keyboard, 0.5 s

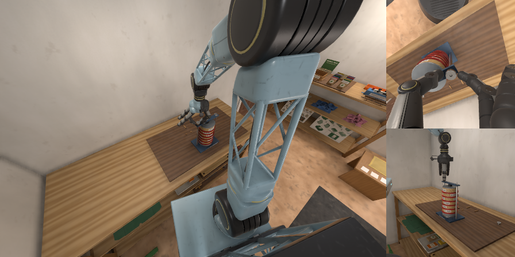R 34 587 589, 0 100 0, -100 0 -5, 32, tips 0 -29 176, 30 122 159, 0 27 178, -30 121 161. Head -17 48. Camera 885, 0 74 67, 100 0 0

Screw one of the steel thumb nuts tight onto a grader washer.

> a1 w1 q46 x1 ring 0 -2 2
